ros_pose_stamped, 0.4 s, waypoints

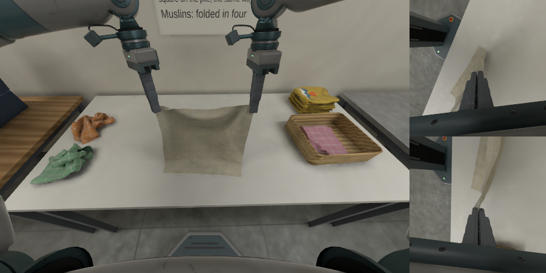R 504 -159 289, -21 -5 -98, 98 -1 -21, 2. L 504 160 291, -21 -8 -97, 76 61 -22, 2. Base. Head 0 49. Camera 134 0 575, 66 0 -75, 0 -100 0
right_pose: {position: {x: 0.5043, y: -0.1588, z: 0.2894}, orientation: {x: -0.705, y: -0.700, z: 0.096, w: 0.056}}
right_gripper: {position: 0.0017}
left_pose: {position: {x: 0.5038, y: 0.1602, z: 0.2907}, orientation: {x: -0.434, y: -0.893, z: 0.085, w: 0.078}}
left_gripper: {position: 0.0019}
base: {forward: 0.0000, left: 0.0000, turn_left: 0.000}
head: {pan: -0.001, tilt: 0.850}

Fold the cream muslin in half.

right_pose: {position: {x: 0.5736, y: -0.1582, z: 0.2468}, orientation: {x: -0.707, y: -0.701, z: 0.086, w: 0.046}}
right_gripper: {position: 0.0000}
left_pose: {position: {x: 0.5743, y: 0.1595, z: 0.2478}, orientation: {x: -0.368, y: -0.924, z: 0.076, w: 0.069}}
left_gripper: {position: 0.0000}
base: {forward: 0.0000, left: 0.0001, turn_left: 0.000}
head: {pan: -0.001, tilt: 0.848}
